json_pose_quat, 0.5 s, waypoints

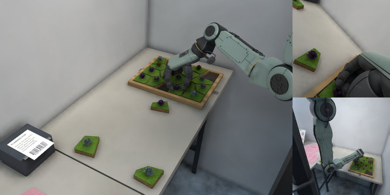R 463 119 45, 0 0 -100, 55 84 0, 28, tips 20 31 149, 31 78 150, 8 77 150, -14 50 69. Base. Camera -337 622 671, 73 -33 -59, -40 -92 2
{"arm": {"position": [0.463, 0.119, 0.045], "rotation": [0.001, 0.286, 0.958, -0.001], "gripper": 0.028, "thumb": [0.020, 0.031, 0.149], "index": [0.031, 0.078, 0.150], "middle": [0.008, 0.077, 0.150], "ring": [-0.014, 0.050, 0.069]}, "base": [0.000, 0.000, 0.000]}

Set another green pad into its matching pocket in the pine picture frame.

{"arm": {"gripper": 0.043, "thumb": [0.020, 0.023, 0.149], "index": [0.031, 0.086, 0.150], "middle": [0.008, 0.086, 0.150], "ring": [-0.014, 0.049, 0.077]}}
